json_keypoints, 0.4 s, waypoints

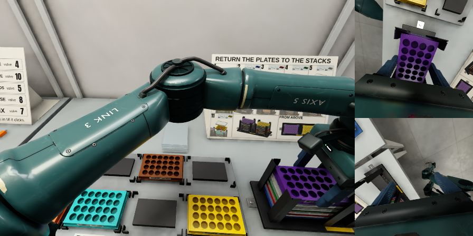R 260 -402 166, 0 1 -100, -100 -5 0, 104. L 397 -175 106, -3 3 -100, 95 30 -2, 80. Base. Head 21 39. Camera 110 30 442, 73 27 -62, 35 -94 0
{"right": {"points": [259.4, -403.2, 286.0, 321.4, -399.0, 166.1, 198.0, -405.8, 165.8]}, "left": {"points": [400.3, -177.8, 226.2, 444.8, -159.7, 105.5, 349.7, -189.6, 107.1]}, "base": [0.0, 0.0, 0.000], "head": [0.359, 0.673]}

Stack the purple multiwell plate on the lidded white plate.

{"right": {"points": [260.5, -403.1, 286.1, 321.7, -397.9, 165.9, 198.3, -405.8, 166.3]}, "left": {"points": [399.4, -178.4, 225.4, 456.7, -155.7, 105.3, 338.8, -192.9, 105.6]}, "base": [0.5, 0.3, 0.000]}
